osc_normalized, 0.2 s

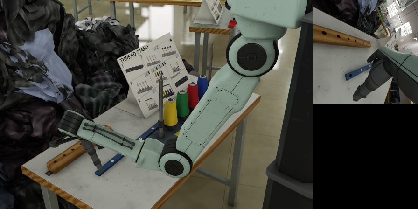R 568 126 836, -24 -24 -94, 71 -70 0, 81, tips 19 -13 147, 20 122 150, 8 52 90, -14 48 80. Camera -336 761 1695, 60 -62 -51, -72 -69 -1

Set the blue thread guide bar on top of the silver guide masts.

[0.006, -0.041, -0.013, 0.013, -0.005, 0.028, -0.30, 0.000, 0.033, 0.001, 0.000, -0.032, 0.007, 0.000, 0.000, 0.000, 0.000, 0.000, 0.000]
